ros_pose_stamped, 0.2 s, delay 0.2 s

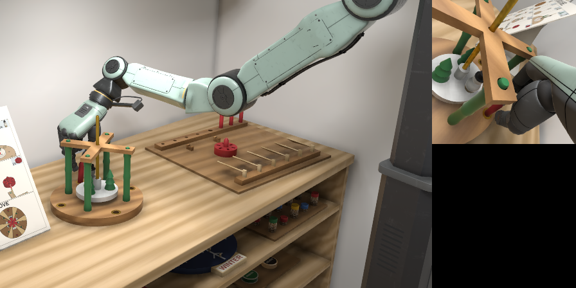R 682 314 73, 7 6 -100, -9 99 5, 2, tips 17 40 147, 22 70 149, 8 54 76, -14 51 68. Base. Camera -594 1101 726, 66 -66 -36, -69 -72 7
pose: {position: {x: 0.6816, y: 0.3142, z: 0.0732}, orientation: {x: -0.045, y: 0.998, z: 0.027, w: 0.037}}
gripper: {position: 0.0024}
thumb: {thumb_x: 0.0167, thumb_y: 0.0402, thumb_z: 0.1474}
index: {index_x: 0.0217, index_y: 0.0698, index_z: 0.1492}
middle: {middle_x: 0.0083, middle_y: 0.0537, middle_z: 0.0762}
ring: {ring_x: -0.0135, ring_y: 0.0514, ring_z: 0.0678}
base: {forward: 0.0000, left: 0.0000, turn_left: 0.000}

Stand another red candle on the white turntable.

pose: {position: {x: 0.6973, y: 0.2781, z: 0.0880}, orientation: {x: 0.154, y: 0.986, z: 0.028, w: 0.058}}
gripper: {position: 0.0154}
thumb: {thumb_x: 0.0190, thumb_y: 0.0319, thumb_z: 0.1486}
index: {index_x: 0.0206, index_y: 0.0802, index_z: 0.1501}
middle: {middle_x: 0.0083, middle_y: 0.0525, middle_z: 0.0848}
ring: {ring_x: -0.0134, ring_y: 0.0481, ring_z: 0.0786}
